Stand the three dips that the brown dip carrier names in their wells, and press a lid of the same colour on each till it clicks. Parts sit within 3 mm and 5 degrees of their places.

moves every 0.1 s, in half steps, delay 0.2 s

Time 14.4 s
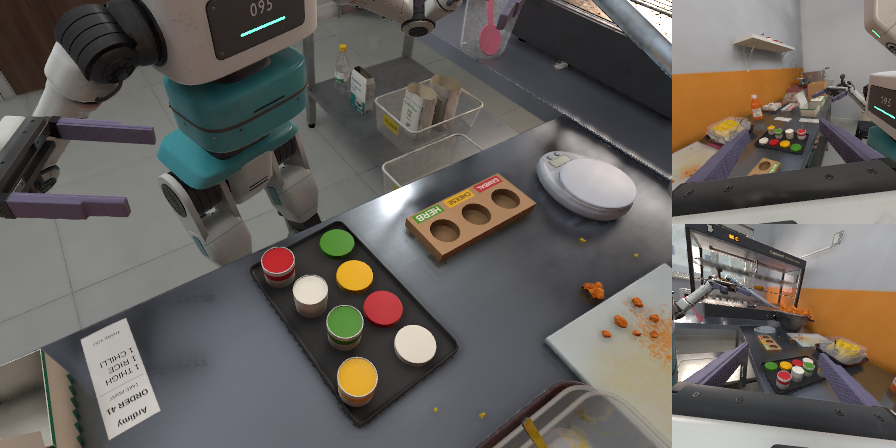C549 R439590355599512507507497400128e356634401 L548571429450512414414497550128e552616530

hold
B495500500
B482500500
B469500499
B464500499
B471500500
B487500500
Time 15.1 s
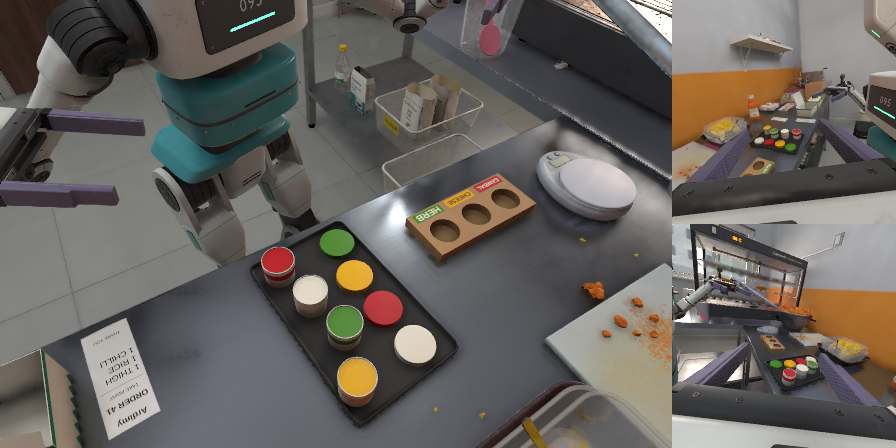C549 R432589361599511507507497400128e350634406 L541571435449512415414497551128e547616535

hold
hold
hold
hold
hold
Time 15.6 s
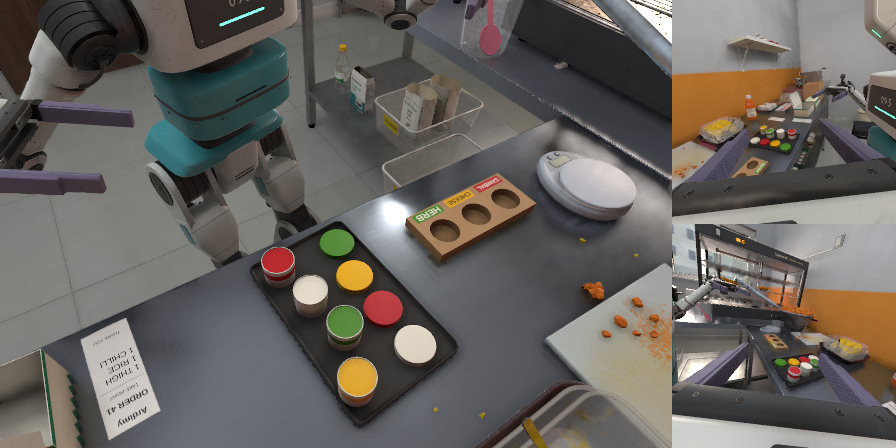C549 R428590364599512507507497400128e345634411 L538571438450512414414497550128e541616540

hold
hold
R504500501
R510502501503498500500e506504490
R518506500507494501500e511508481
R526506501509492502500e515508473
